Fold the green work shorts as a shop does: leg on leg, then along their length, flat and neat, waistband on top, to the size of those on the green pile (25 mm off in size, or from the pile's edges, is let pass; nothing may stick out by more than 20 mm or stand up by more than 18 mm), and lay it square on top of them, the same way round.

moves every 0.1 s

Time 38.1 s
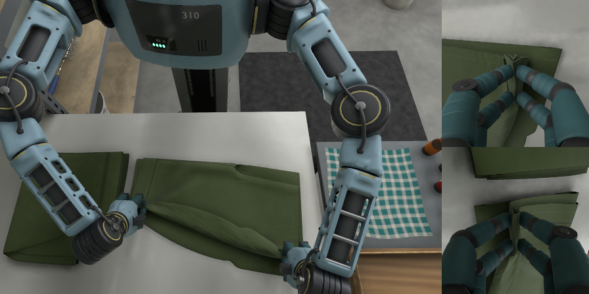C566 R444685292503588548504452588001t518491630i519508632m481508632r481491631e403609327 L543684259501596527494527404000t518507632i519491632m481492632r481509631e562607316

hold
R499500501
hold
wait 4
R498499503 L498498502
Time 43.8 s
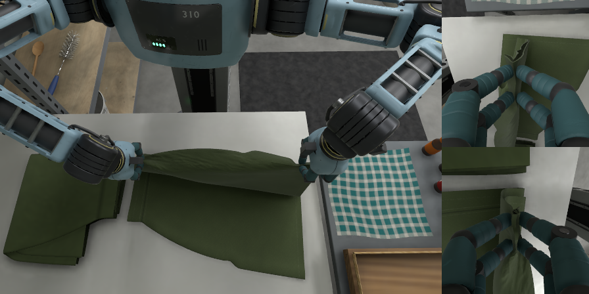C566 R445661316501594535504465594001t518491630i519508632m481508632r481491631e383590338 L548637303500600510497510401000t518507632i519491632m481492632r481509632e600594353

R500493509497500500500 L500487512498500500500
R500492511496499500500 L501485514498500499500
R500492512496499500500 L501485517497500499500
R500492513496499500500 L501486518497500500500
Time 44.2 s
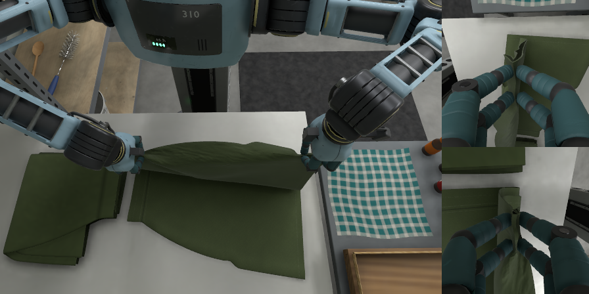C566 R446659319501595531503469595001t518491630i519508632m481508632r481491631e381588339 L549632307500600507497507400000t518507632i519491632m481492632r481509632e601595356

R500493514496500500500 L500487520497501500500
R500493515496500500500 L501489522497500500500
R500495515496500500500 L500491523
R499495515496500500500 L500493524498500500500
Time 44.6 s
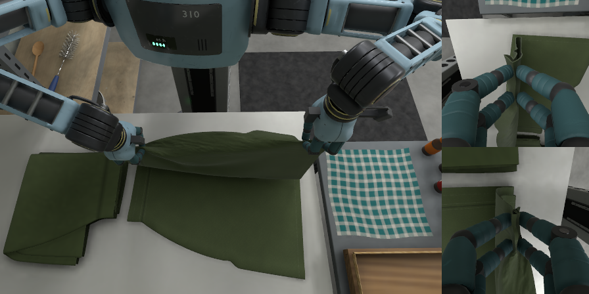C566 R446657324501597526503474597001t518491630i519508632m481508632r481491631e379586342 L549629314500600503496503400000t518507632i519491632m481492632r481509632e603598360

R499496514496500500500 L500495523498500500500
R499497513497500500500 L500496522498500500500
R499498512498500500500 L500497519498500500500
R499498510498500500500 L500498516
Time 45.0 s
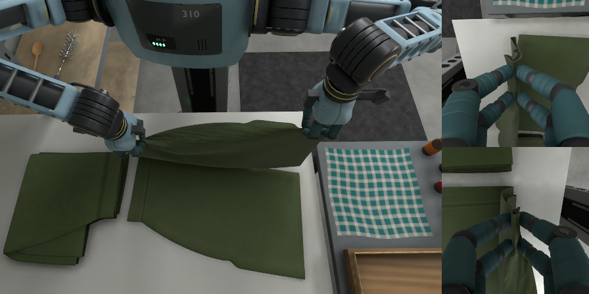C566 R447656328501597522504477597001t518491630i519508632m481508632r481491631e377585344 L550628321500600501497501400000t518507632i519491632m481492632r481509632e604601365

R499499507 L500499511499500500500
hold
hold
hold
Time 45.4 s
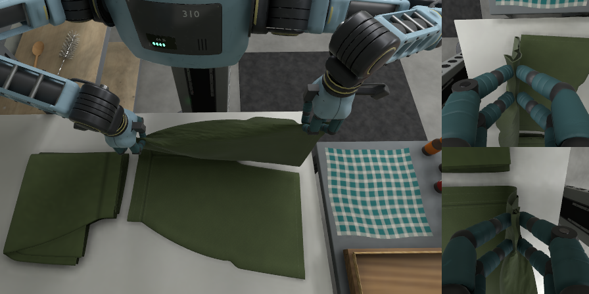C566 R447656329501598522504478598001t518491630i519508632m481508632r481491631e377584344 L550628322500600500496500400000t518507632i519491632m481492632r481509632e605602367

hold
hold
hold
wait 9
R499500499 L499500499
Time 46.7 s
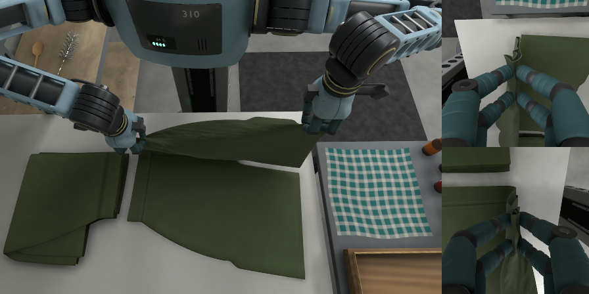C566 R447656329501598522504478598001t518491630i519508632m481508632r481491631e377584344 L550628322500600500496500400000t518507632i519491632m481492632r481509632e605602367

R499501497501500500500 L499501496501500500500
R499502495502500500500 L499503493
R499503494 L499504491502501500500
R499503494502500500500 L499504490
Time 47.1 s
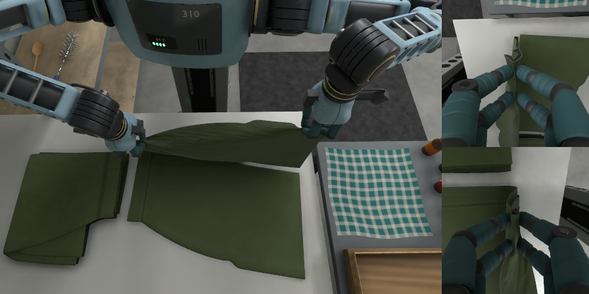C566 R447657327501597524504476597001t518491630i519508632m481508632r481491631e378585343 L550629320500600502496501400000t518507632i519491632m481492632r481509632e604601365

R499504494502500500500 L499505490502501499500
R499504493503500500500 L499506489
R499505492503500500500 L499507488502500500500
R498505491503500500500 L499508487502500500500
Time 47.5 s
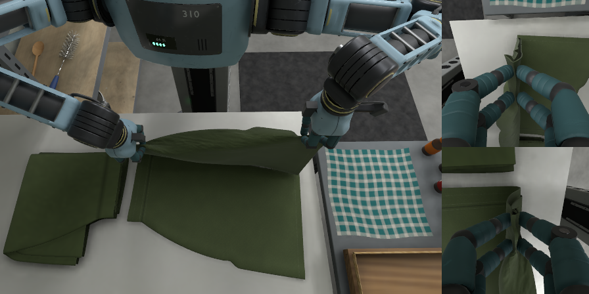C566 R446658324501596527504473596001t518491630i519508632m481508632r481491631e379587342 L549631316501600504495504400000t518507632i519491632m481492632r481509632e604600362

R498505491503500500500 L499509486502500500500
R498506491503500500500 L499510485502500500500
R499506491503500500500 L498512484502501500500e496491489
R499507490503500500500 L498513484503501500500
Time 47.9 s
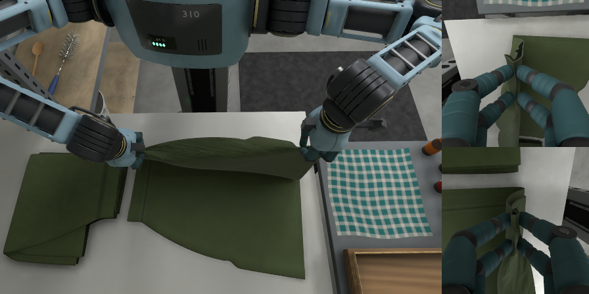C566 R446660321501595531504469595001t518491630i519508632m481508632r481491631e380589340 L549635311501600507495507400000t518507632i519491632m481492632r481509632e602598359

R499508489 L498515484503500500500
R498508488503500500500e508503494 L499516483503500500500
R498509488503500500500 L499518482503500500500
R498509488503500500500 L499519482503501500500
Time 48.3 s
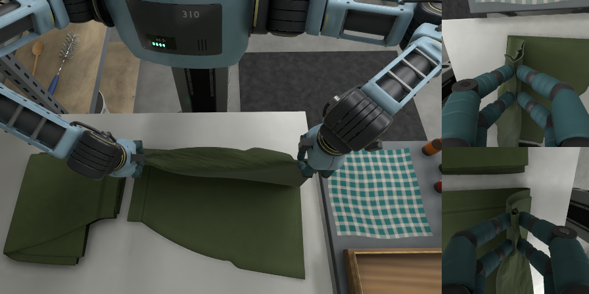C566 R446663317501594535504465594001t518491630i519508632m481508632r481491631e383590338 L548641305501599512495512401000t518507632i519491632m481492632r481509632e600595354

R498510488503500500500 L498520482504501500500
R498510488503500500500 L498521481504501500500
R498510489503500500500 L498521481504500500500
R498511489502501500500 L498522481504500500500
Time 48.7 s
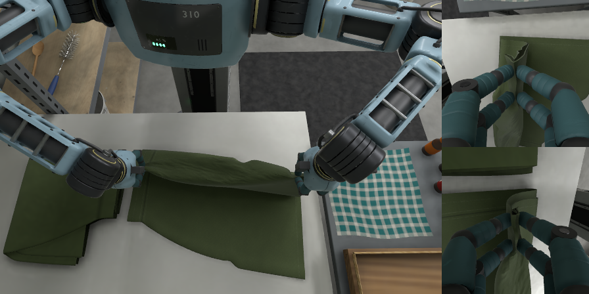C566 R445666313501592539503461592001t518491630i519508632m481508632r481491631e385593335 L548648298501599517494517402000t518507632i519491632m481492632r481509631e597594347

R498511489502501500500 L498522481504500499500
R498512488502501500500 L497523481504501499500
R498512488503500500500 L497523481504500500500
R498512488503500500500 L497524481504500500500
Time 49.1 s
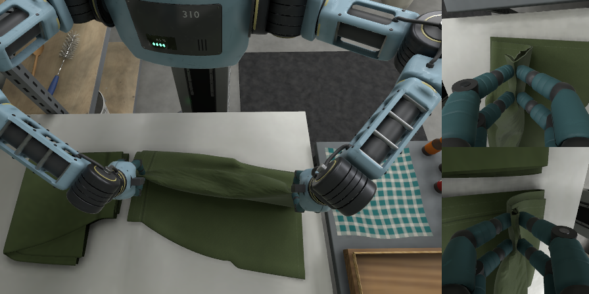C566 R445670308502591541504459591001t518491630i519508632m481508632r481491631e388596333 L547656292502597523494523403000t518507632i519491632m481492632r481509631e592593340

R499512490 L498524482504500500500e483500477
R499511490502500500500 L498523483504501500500
R499511491502500500500 L498522484504501500500
R498511491502500500500 L498522484503500500500
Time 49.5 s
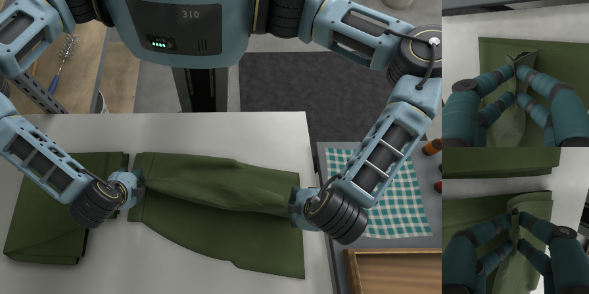C566 R444674305502590544504456590001t518491630i519508632m481508632r481491631e392599331 L546663286502596528493528404000t518507632i519491632m481492632r481509631e586594333

R499511492502500500500 L498522485503500499500
R499511492 L499521486503500499500
R499511493501500500500 L499520487503500500500
R499511494501500500500 L499520488503500500500
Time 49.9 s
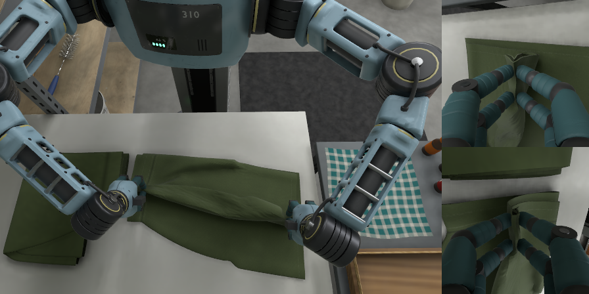C566 R444678302502588547504453588001t518491630i519508632m481508632r481491631e395603330 L546671280502594533494533406000t518507631i519491632m481492632r481509631e580597327

R499510494501501500500 L498519489503500500500
R499509494501500500500 L498518490
R499509495501500500500 L499517490502500500500
R498508495501500500500 L499516491502500500500
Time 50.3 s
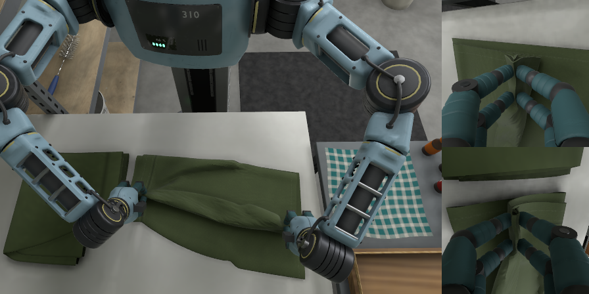C566 R444682299502588548505452588001t518491630i519508632m481508632r481491631e397605329 L545678276502593536494536407000t518507631i519491632m481492632r481508631e575601322

R499508496501500500500 L499515492502500499500
R499507496501500500500 L499513493502500499500
R499506497 L499511494
R499504499 L499508497501500500500
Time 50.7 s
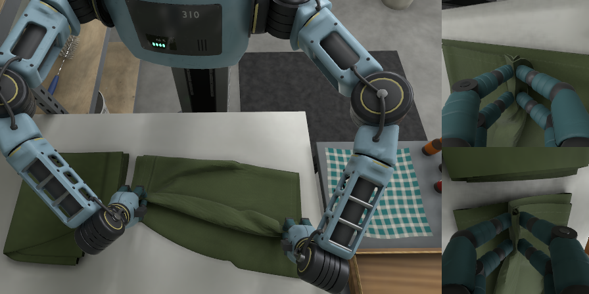C566 R443684297502587549504451587001t518491630i519508632m481508632r481491631e400608328 L545683273503592539494539408000t518507631i519491632m481492632r481508631e570604319

L499504499
hold
hold
hold
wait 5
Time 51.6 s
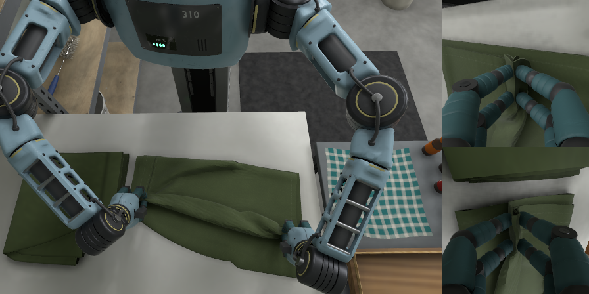C566 R443685297502587549504451587001t518491630i519508632m481508632r481491631e400608328 L545684273503592539494539408000t518507631i519491632m481492632r481508631e569605319

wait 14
L500499500
R500499500 L501499499
R500499499 L502499498
R500499499 L502499498500499500500
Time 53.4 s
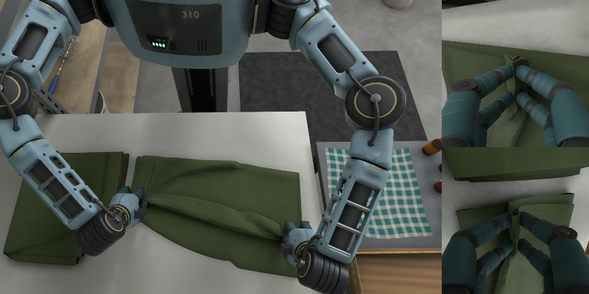C566 R444685297502587549504451587001t518491630i519508632m481508632r481491631e400608328 L546684272503592539494539408000t518507631i519491632m481492632r481508631e568605318

R500499499499501500500 L503499498
R500499499 L503499498
R500499499 L502499498499499500500
R500499499 L501499499
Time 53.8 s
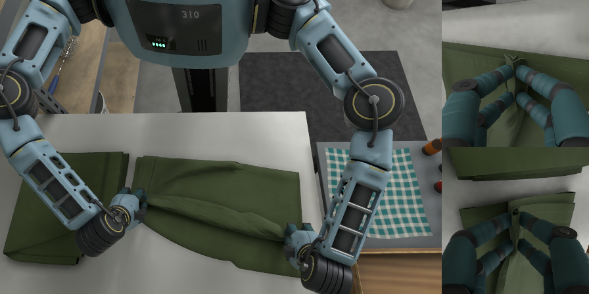C566 R444685296502587549505451587001t518491630i519508632m481508632r481491631e401608328 L546684271502592539495539408000t518507631i519491632m481492632r481508631e568606318

L501499500
hold
R499500501
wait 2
R499499501499500499500t501523486i500462470m500463471r500536473 Lt500473483i500538471m500539470r500463472
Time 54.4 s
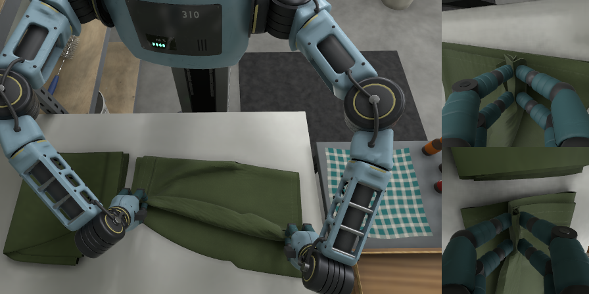C566 R444685296502587549505451587001t518491630i519508632m481508632r481491631e401608328 L547684271502592538495538408000t518507631i519491632m481492632r481508631e568606318

R499499500498500499500t501506495i500483488m500484488r500515489 L500499500499500500500t500493494i500517489m500517488r500484490
R499499500497500500500t500484501i500513498m500514498r500487499 Lt500517499i500487499m500487498r500513499
R499499499496500500500t500476501i500525499m500525499r500476500 L499499499498500499500t500525500i500476500m500476499r500525500
R499499499496500500500t500475502i500528500m500528501r500473501 L499499499497500499500t500527501i500471501m500473500r500528501
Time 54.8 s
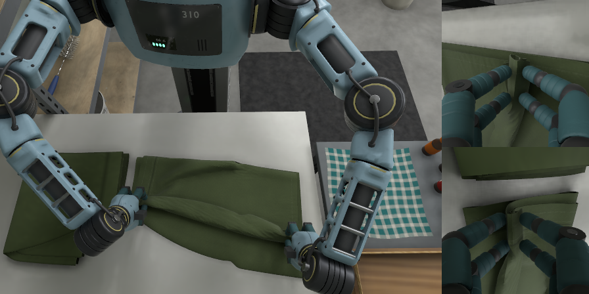C566 R444685295503589546505454589023t518478630i519517631m481517630r481482630e400608328 L547684270502593538495538407022t518521631i519483631m481483631r481517630e568606318

R499499499496500500500t500488501i500518501m500517501r500483501 L499499499497500500500t500514500i500483500m500483500r500518500
R499499499496500500500t500497500i500506500m500506500r500494500 L499499499497499500500t500504500m500494500r500506500
R499499499495500500500t500501500 L499499499496499500500t500499500i500499500
R499499499495500500500r500501500 L499498499496500500500
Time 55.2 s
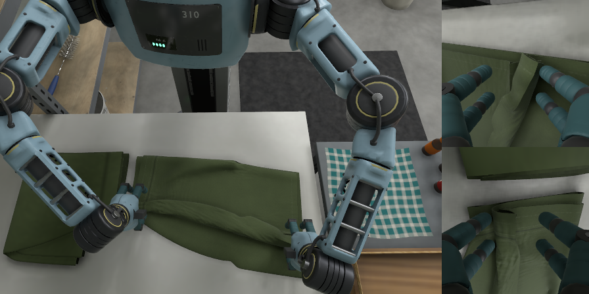C566 R444685295503591542505458591051t518466631i519534631m481533631r481466631e399606328 L547684269502594534496534406052t518534631i519466631m481467631r481534631e569605319

R499499498495500500500 L499498499496500500500
R499499499495500500500 L500498499497500500500
R500499498495500500500 L500499498497500500500
R500499499495500500500 L500499499497500500500
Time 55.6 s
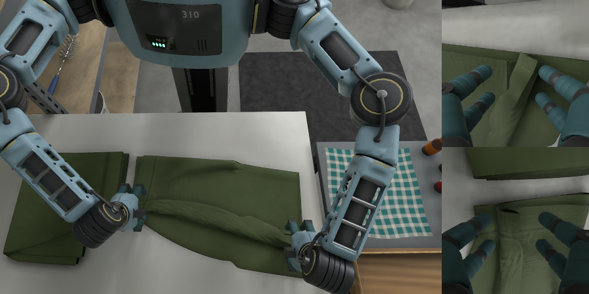C566 R444685293502593536505463593051t518467631i519534631m481533631r481467631e397605329 L547684268502595530496530405051t518534631i519466631m481467631r481533631e570604320

R499499498495500500500 L499499499497500500500
R499499499496500500500 L499499499497500500500
R499499499496500500500 L499499499497500500500
L499499499497500500500
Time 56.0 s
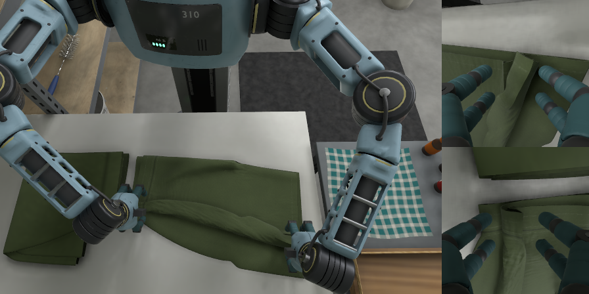C566 R443685292502595532505468595051t518467631i519534631m481533631r481467631e396604329 L546684267501596527496527404051t518534631i519466631m481467631r481533631e571604320

R499499500497500500500
hold
hold
hold
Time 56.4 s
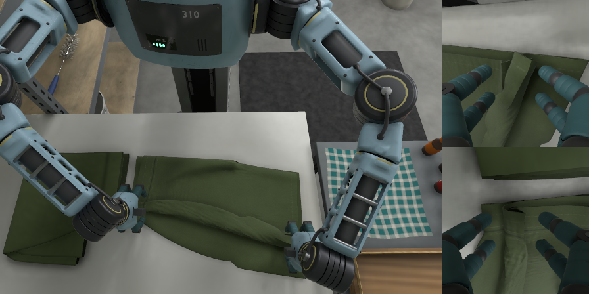C566 R443685292502596529506471595051t518467631i519534631m481533631r481467631e395603329 L546684267501597526496526403051t518534631i519466631m481467631r481533631e572604320

R504497501498500499500t500494500i500506500m500506500r500494500 L499497501498500500500t500506500i500494500m500494500r500506500
R508495501495500500500t500482500i500518500m500518500r500482500 L498495502496501500500t500518500i500482500m500482500r500518500
R512493501493501500500t500477500i500524500m500524500r500476500 L497494502494501500500t500523500i500476500m500476500r500524500
R514492501492501500500 L497494503493502500500
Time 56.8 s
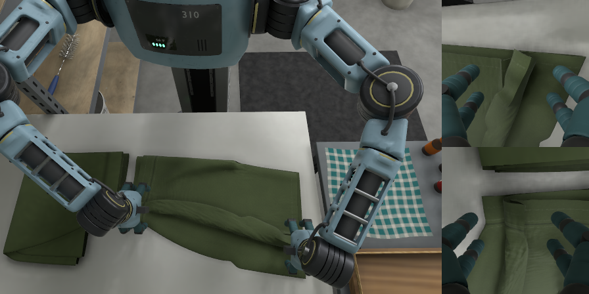C566 R446683292502597524506476597088t518447631i519552632m481551632r481449632e395602330 L546683267501598521495521402089t518553632i519448632m481449632r481551632e574602322

R517492501492502500500 L497493502492502500500i500490499
R518493501491502500500 L496493503491502500500
R519493501490502500500 L496494503491502501500
R520493501489502500500 L495494504490502501500e511491510
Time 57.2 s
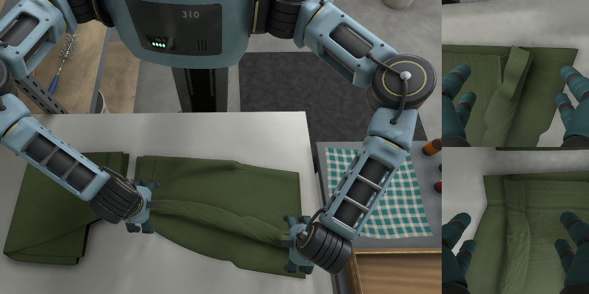C566 R452681291501599514508486599099t518443631i519558631m481558631r481442631e396599329 L545681267501599511492511401099t518558631i519442631m481442631r481558631e578600325

R521493502488502500500e511487498 L494495505490503501500
R522494502487502501500 L493495505489503500500
R522495502487503501500 L493496505489503501500
R521497502487503500500 L493496505488503501500
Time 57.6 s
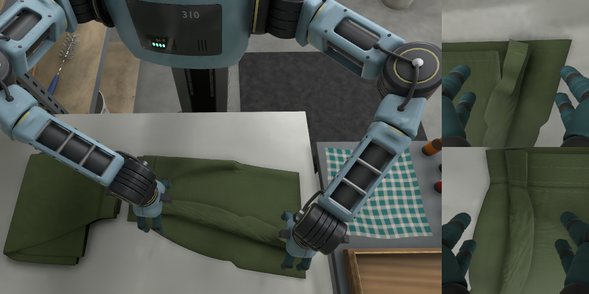C566 R460679291499600499511501599099t518442631i519558631m481558631r481442631e400594329 L543680268500600498489498401099t518558631i519442631m481442631r481558631e582597329

R521498502487503500500 L492498505488503501500
R521499503487502500500 L492499506488503501500
R520501504488503501500 L492501506488503501500
R519502504488503501500 L492502507489503502500e512506513
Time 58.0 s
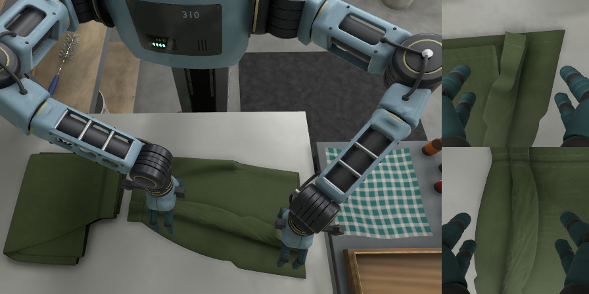C566 R467679291498599485514515598099t518442631i519558631m481558631r481442631e405591328 L541680270498599484486484402099t518558631i519442631m481442631r481558631e587597333

R518504503489503502500 L492503507489503502500e511509512
R517504503489503501500 L492504507489503502500e510511511
R515506503490503501500 L492505508490503501500
R514506503490502501500 L492505508490503501500
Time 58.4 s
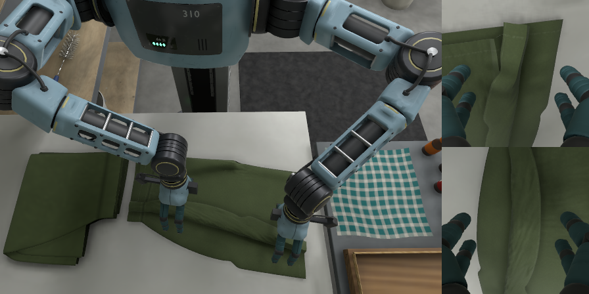C566 R473681291495596473517527595099t518442631i519558631m481558631r481442631e412589327 L538681272495596473483472406099t518558631i519442631m481442631r481558631e591600337

R512506503491502501500 L492505508491502501500
R511506503492502501500 L493505507492502501500
R510506503493502501500 L493505507493502501500
R508506503494501500500 L494505506494502501500
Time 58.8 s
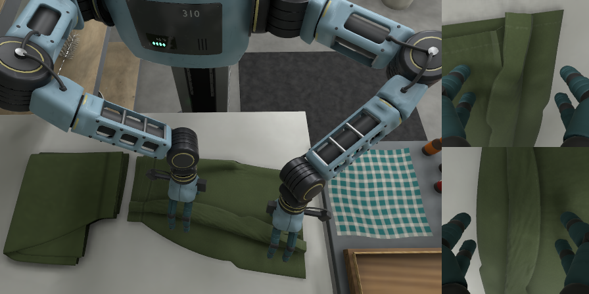C566 R477683291492593464519536591099t518442631i519558631m481558631r481442631e418590326 L536683274493593464481463409099t518558631i519442631m481442631r481558631e593602340

R505504502495501500500 L496503504496501501500
hold
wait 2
R499499501
hold
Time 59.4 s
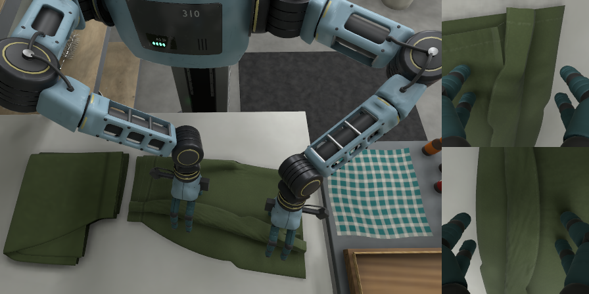C566 R478684291492592461519539590099t518442631i519558631m481558631r481442631e420590326 L535684274492592462481461410099t518558631i519442631m481442631r481558631e594602340

R499499499 L499499499
R498499496 L498499496
R498500493 L497499493
R497500491 L497499491
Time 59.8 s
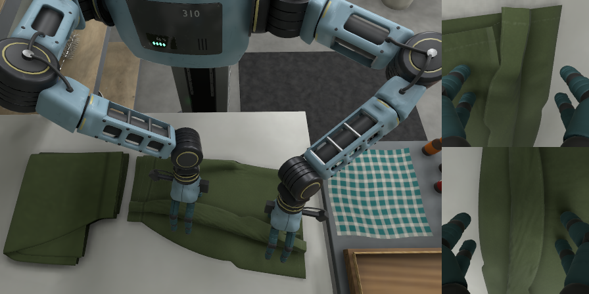C566 R478684290492592462519539590099t518442631i519558631m481558631r481442631e420590326 L535684272492592462481461410099t518558631i519442631m481442631r481558631e593602339

R497500490 L498499490
R497499490500500500500 L498499490
R498499490 L497499490
R498499490 L497500490
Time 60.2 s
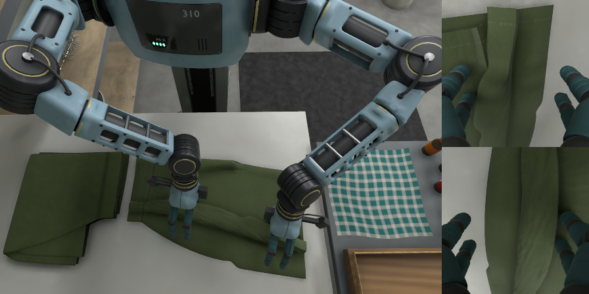C566 R477684286492592462519539590099t518442631i519558631m481558631r481442631e420591326 L534684269492592462481461410099t518558631i519442631m481442631r481558631e591602337

R497500490 L497500490
R497500490500500500500 L498499490
R497500490 L498499490
R497499490 L497499490
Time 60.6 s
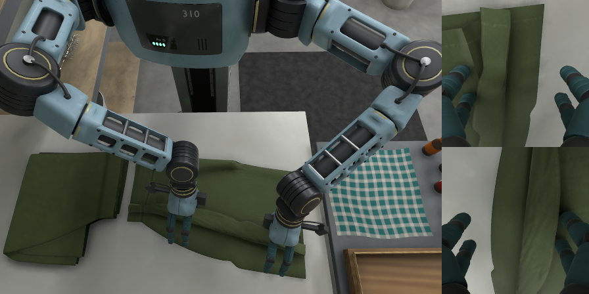C566 R476684282492592462519539590099t518442631i519558631m481558631r481442631e420592326 L534684265492592462481461410099t518558631i519442631m481442631r481558631e589602335

R497499490 L497499490
R498499490 L498499490
R498499490 L498499490
R498499490 L498499490
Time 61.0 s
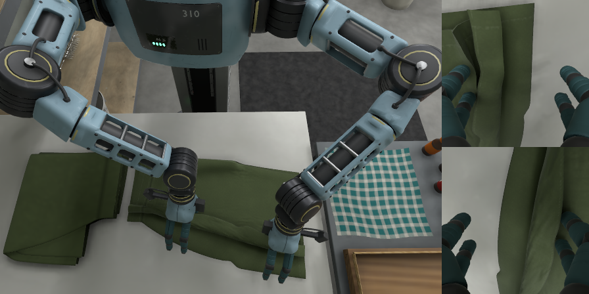C566 R475684278492592462519539590099t518442631i519558631m481558631r481442631e419593326 L533684261492592462481461410100t518558631i519442631m481442631r481558631e587602332

R497500491 L498499490
R497500490 L497499490
R497500490 L497500490
R498499490 L497500490
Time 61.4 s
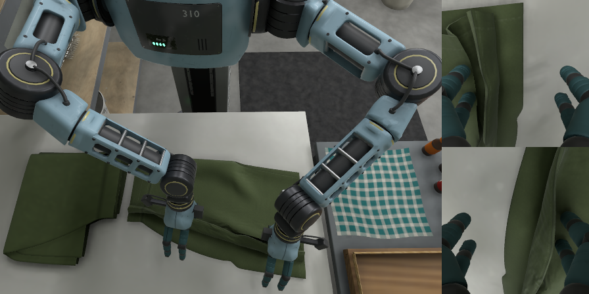C566 R474684275492592462519539590099t518442631i519558631m481558631r481442631e419595325 L532684258492592462481461410100t518558631i519442631m481442631r481558631e585602330

R498499490500500500500 L497500490e491499491
R498499490 L498499491e492499492
R497499491 L498499490e492497493
R497500491 L498499490500501500500
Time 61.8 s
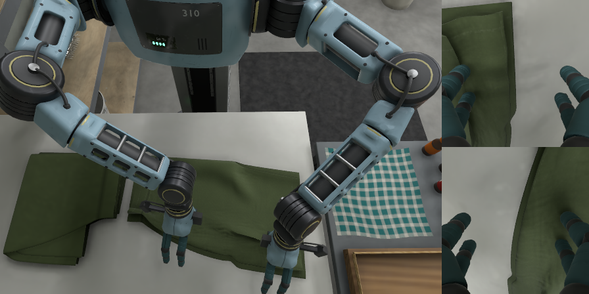C566 R474684271492592462519538590099t518442631i519558631m481558631r481442631e420596325 L531684254492592462481461410100t518558631i519442631m481442631r481558631e582602328

R498499492 L498499492
hold
R499499499
L499499501
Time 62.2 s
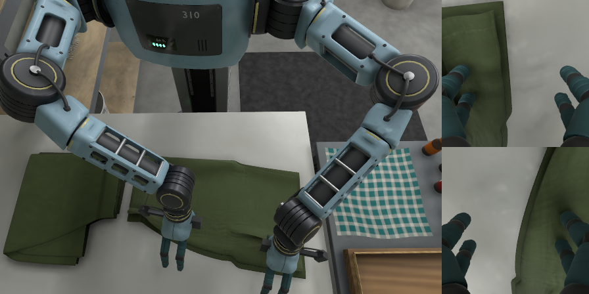C566 R474684269492592462519539590099t518442631i519558631m481558631r481442631e420597325 L531684252491592462480461410100t518558631i519442631m481442631r481558631e581602327

hold
hold
hold
R499497501501500500500t500512500i500489500m500488500r500512500 L500496502501499499500t500488500i500513500m500512500r500488500
R498495502502500500500 L501493503502499499500
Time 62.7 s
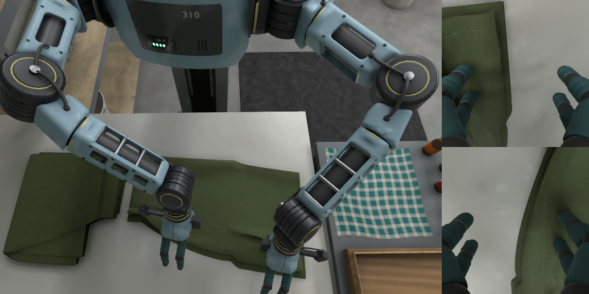C566 R473684269492592463519538590088t518449631i519553631m481553631r481447631e420597325 L531684252492592463480462410087t518551631i519448631m481447631r481553631e581602327

R497492504503500500500t500511500i500489500m500488500r500511500 L502491504503499499500t500489500i500512500m500511500r500489500
R496491505504500499500t500511500i500489500m500488500r500511500 L502490506504499499500t500489500i500512500m500511500r500489500
R495489506504500499500t500512500i500489500m500488500r500512500 L503489507504499499500t500488500i500513500m500511500r500489500
R494489507505500499500t500510500i500489500m500489500r500511500 L503489507505499499500t500489500i500512500m500511500r500489500
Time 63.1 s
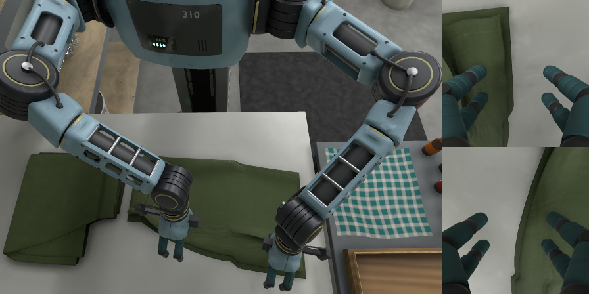C566 R472681271493594467520534592061t518463631i519540631m481538631r481461631e418596325 L532681254493594467481466408058t518537631i519462631m481460631r481539631e581601327

R494488509505499499500t500505500i500496500m500495500r500505500 L504489508505499499500t500488500i500512500m500511500r500489500
R493487510505499499500t500502500i500495500m500496500r500504500e490491502 L504489508506499499500t500495500i500505500m500511500r500489500
R492486511506499499500t500502500m500497500 L505490509507499499500t500495500i500505500m500505500r500495500
R491486512506500499500t500506499i500491499m500491499r500509499 L505492510507499499500i500503500m500505500r500495500
